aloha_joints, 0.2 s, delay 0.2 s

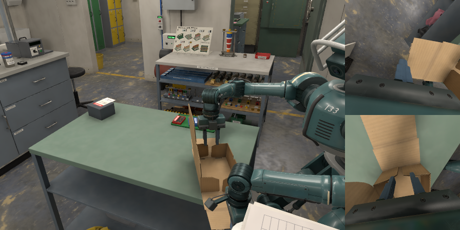R joints 85 26 -74 84 -92 99 -32, 507 -98 85, -3 9 -100, -100 1 3, 40. L joints 104 50 -112 84 -75 78 -151, 517 299 33, -1 -8 -100, -3 -100 8, 0. Torso joints 252. Base. Camera 729 842 706, -5 -89 -45, -100 8 -3
[1.811, 0.873, -1.958, 1.471, -1.313, 1.358, -2.638, 0.00, 1.484, 0.462, -1.300, 1.469, -1.597, 1.731, -0.562, 0.36, 0.252, 0.000, 0.000, 0.000]

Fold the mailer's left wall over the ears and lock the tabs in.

[1.669, 0.932, -1.914, 1.359, -1.097, 1.228, -2.875, 0.01, 1.478, 0.461, -1.334, 1.451, -1.590, 1.705, -0.576, 0.37, 0.251, 0.000, 0.000, 0.000]
